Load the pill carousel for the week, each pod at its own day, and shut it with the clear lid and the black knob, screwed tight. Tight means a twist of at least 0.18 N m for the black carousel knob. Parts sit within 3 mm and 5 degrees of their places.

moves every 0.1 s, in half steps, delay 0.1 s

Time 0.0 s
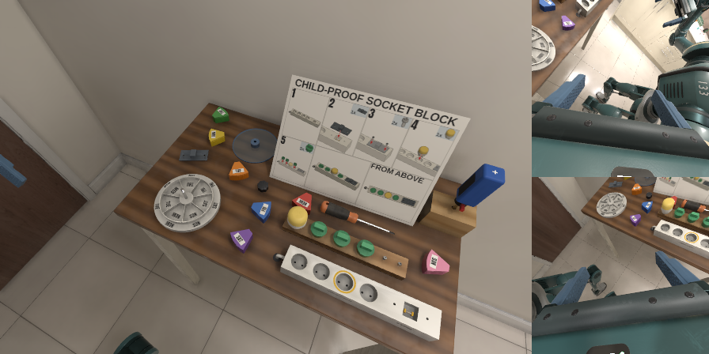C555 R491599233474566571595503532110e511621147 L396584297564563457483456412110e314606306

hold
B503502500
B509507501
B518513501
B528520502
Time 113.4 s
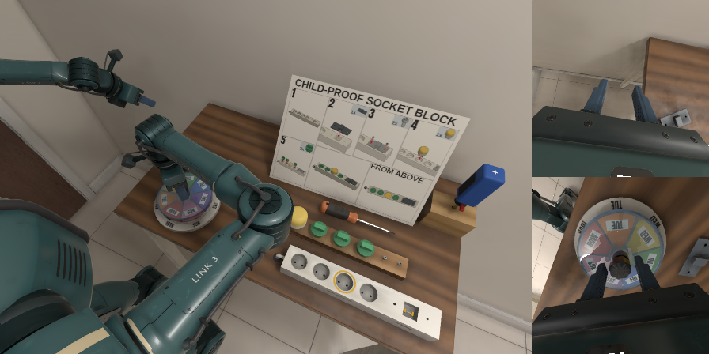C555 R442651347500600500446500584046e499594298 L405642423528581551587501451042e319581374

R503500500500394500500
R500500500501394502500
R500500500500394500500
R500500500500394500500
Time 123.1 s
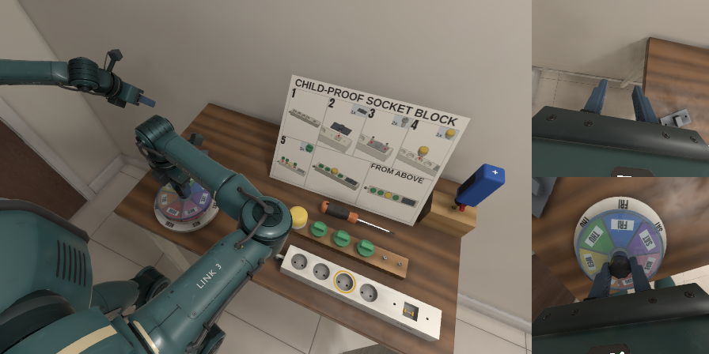C555 R442652347499600500578500438031e498603296 L405642422528581551587501451042e319581374

R502500503499534498500
R502500503500534500500
R504500502502534499500
R504500502500534497500
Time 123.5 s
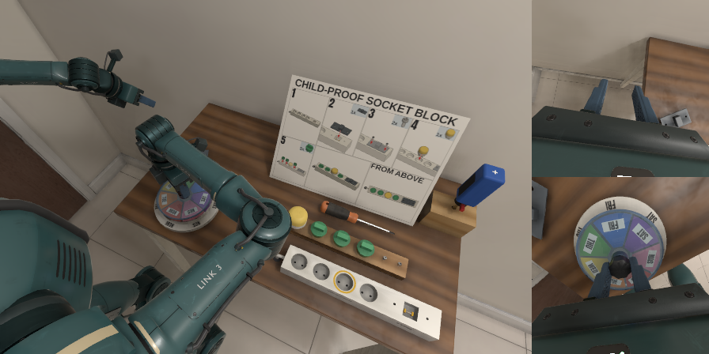C555 R442652347499600500563500422031e498604296 L405642422528581551587501451042e319581374

R503500500499534498500
R503500500500526500500
R503500500500518500500
R503500500500514500500
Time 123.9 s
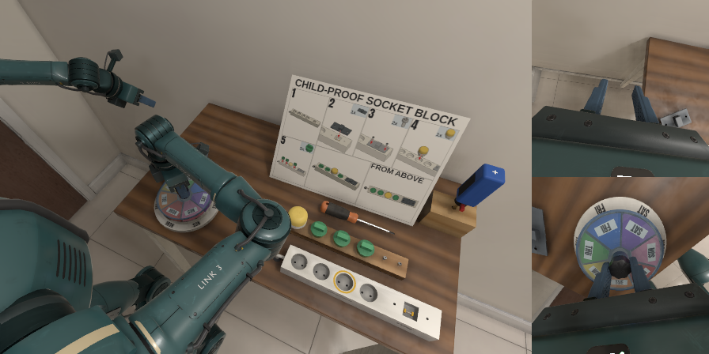C555 R442652347499600500545500411031e497605296 L405642423528581551587501451042e319581374

R500500500500498500500
hold
hold
hold
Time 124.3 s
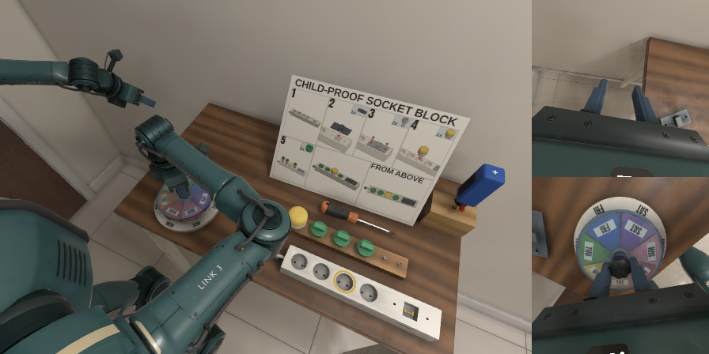C555 R442652347499600500545500411031e497605296 L405642423528581551587501451042e319581374

hold
R500500500500508500500
R500500500500518500500
R500500500500526500500
R500500500500528500500
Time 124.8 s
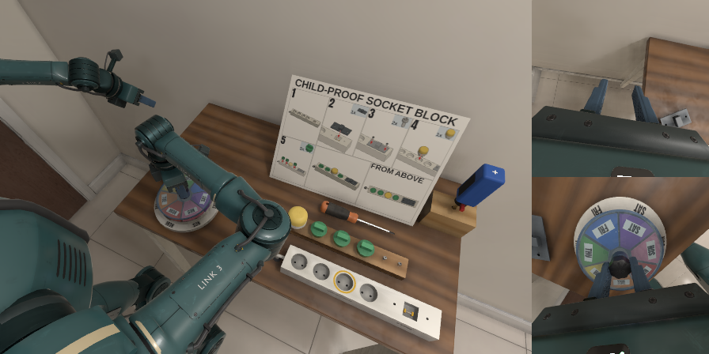C555 R442652347499600500538500408031e497605296 L405642423528581551587501451042e319581374

R500500500500528500500
R500500500500526500500
R500500500500516500500
hold
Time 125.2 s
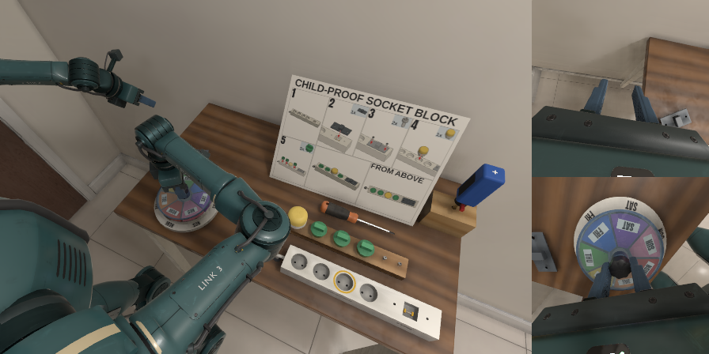C555 R442652347499600500521500402031e497606296 L405642423528581551587501451042e319581374

hold
R502500499500504500515
R502500499500504500509
hold
hold
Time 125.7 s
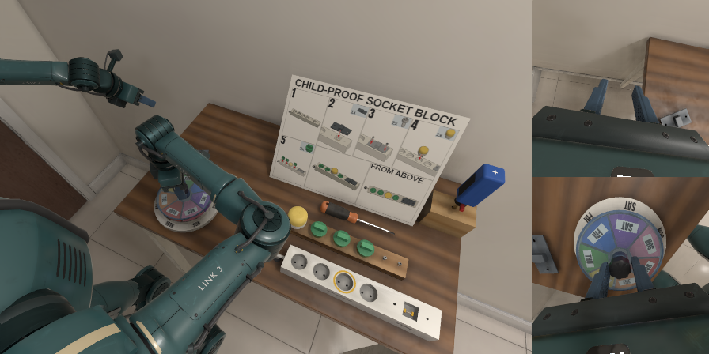C555 R442652347499600500519500402040e497606296 L405642423528581551587501451042e319581374

R498496501
R498488501
R503476498502498499510
R509462496504494499500
